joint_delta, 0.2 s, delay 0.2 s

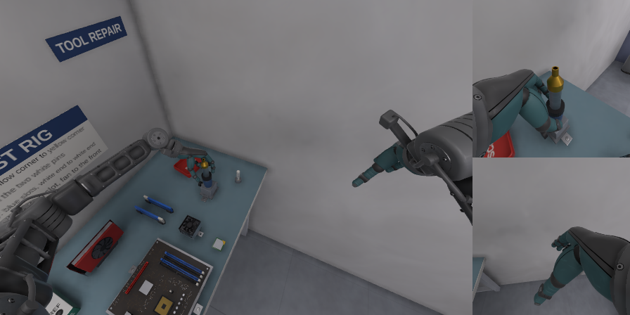R joints 83 22 -63 86 -126 91 -104, 638 -37 1162, -1 29 -96, 96 -27 -9, 96, tips 15 -12 123, 21 106 124, 4 106 125, -13 107 122. L joints 10 61 -8 87 99 -63 -14, 518 417 917, -14 -49 -86, -96 27 1, 34, tips 15 -14 125, 15 -81 125, 6 -44 74, -10 -40 66. Torso joints 365. Base. Camera 223 47 1527, 53 40 -75, 60 -80 0

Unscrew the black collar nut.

R500500500500501500500500 L823361319206476136111501t500501500i500500500m500500500r500500499 B500500500
